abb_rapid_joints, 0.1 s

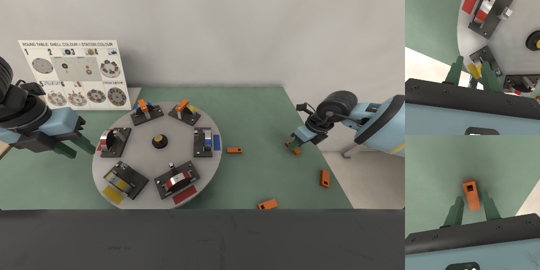R joints 100 66 -87 106 -99 81 -166, 467 -375 846, 0 -1 -100, 43 -90 0, 36. L joints 125 74 -85 135 101 -97 -104, 352 312 1008, 1 0 -100, 26 -97 0, 36. Torso joints 416. Base. Head 0 54. Camera 182 0 1314, 59 0 -81, 0 -100 0
T_ROB_R: MoveAbsJ [100.0,66.5,-86.9,105.7,-99.2,81.3,-165.6], vmax, fine, tool0;
T_ROB_R: g_MoveTo 35.8;
T_ROB_L: MoveAbsJ [124.7,74.4,-85.5,134.6,100.7,-97.3,-103.9], vmax, fine, tool0;
T_ROB_L: g_MoveTo 35.8;
Set_torso [416.3];
Set_base [0.0,0.0,0.0];
Set_head [-0.1,54.1];

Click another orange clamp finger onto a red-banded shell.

T_ROB_R: MoveAbsJ [100.2,66.1,-89.0,105.1,-99.8,79.3,-165.5], vmax, fine, tool0;
T_ROB_L: MoveAbsJ [124.6,74.4,-85.6,134.6,100.5,-97.2,-103.9], vmax, fine, tool0;
Set_base [0.2,-0.2,0.0];
